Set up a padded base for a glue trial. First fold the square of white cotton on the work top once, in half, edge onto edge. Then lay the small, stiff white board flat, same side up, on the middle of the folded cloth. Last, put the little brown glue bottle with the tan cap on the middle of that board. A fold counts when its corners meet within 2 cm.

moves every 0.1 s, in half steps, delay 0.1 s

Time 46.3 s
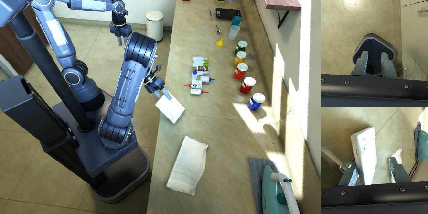C555 R513694397562567458555425463060e486595373 L450669478500600500593499462026e384586443

R498500498500500500460
R498500498500500500460
R500500498500500500460
R500498498
R500498498500500500460
R498498498502500500460
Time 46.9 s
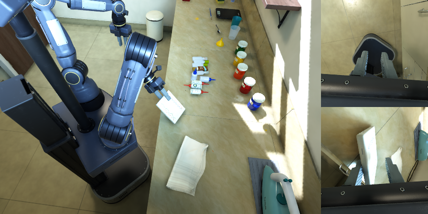C555 R512695397562567458555425463035e486595373 L450669478501600500593499462026e384586443

R500500498502500500472
R500500498500500500500
hold
hold
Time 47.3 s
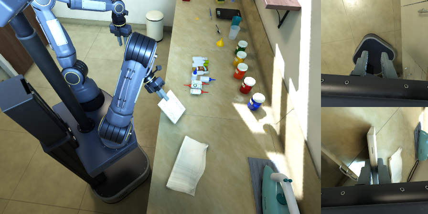C555 R512695397562567458555425463011e486595373 L450669478501600500593499462026e384586443

R505476486
R511456469500504500500
R523456440500520500500
R531468415500538500500
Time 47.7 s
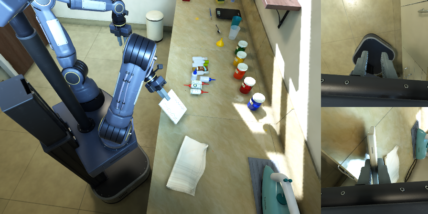C555 R514689393561567457554426461011e486592367 L450669478501600500593499462026e384586443

R534482403500548498500
R533494401500552498500
R532500403500554500500
R530498405500554500500
